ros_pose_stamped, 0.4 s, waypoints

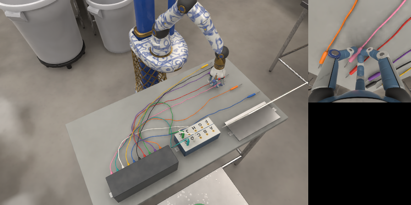R 472 165 899, 10 -1 -99, -99 -13 -10, 6, tips 0 -14 146, 7 7 143, -5 7 143. Base. Camera 1080 -561 2007, -51 24 -83, 47 88 -4
pose: {position: {x: 0.4717, y: 0.1652, z: 0.8993}, orientation: {x: -0.749, y: 0.660, z: -0.041, w: 0.030}}
gripper: {position: 0.0058}
thumb: {thumb_x: 0.0000, thumb_y: -0.0144, thumb_z: 0.1458}
index: {index_x: 0.0066, index_y: 0.0070, index_z: 0.1430}
middle: {middle_x: -0.0052, middle_y: 0.0068, middle_z: 0.1428}
base: {forward: 0.0000, left: 0.0000, turn_left: 0.000}

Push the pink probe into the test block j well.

pose: {position: {x: 0.4969, y: 0.1234, z: 0.9671}, orientation: {x: -0.772, y: 0.616, z: -0.154, w: -0.029}}
gripper: {position: 0.0065}
thumb: {thumb_x: 0.0000, thumb_y: 0.0086, thumb_z: 0.1317}
index: {index_x: -0.0063, index_y: -0.0111, index_z: 0.1301}
middle: {middle_x: 0.0057, middle_y: -0.0112, middle_z: 0.1308}
base: {forward: 0.0000, left: 0.0002, turn_left: -0.001}
